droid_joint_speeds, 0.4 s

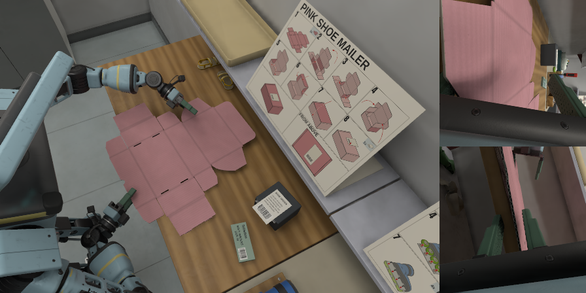R joints 70 33 -115 126 -69 -77 13, 343 -13 823, 84 54 3, 0 -6 100, 28. L joints 89 44 -68 73 125 -36 2, 685 198 885, 49 -77 -41, -16 -54 83, 110. Torso joints 392. Base. Camera 422 -605 1905, 24 50 -84, 90 -43 0

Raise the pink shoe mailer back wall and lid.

[0.01, 0.00, -0.02, 0.03, 0.02, -0.02, -0.03, 0.64, 0.00, 0.00, 0.00, 0.01, 0.00, 0.00, 0.01, 0.00, -0.002, 0.000, 0.000, 0.000]
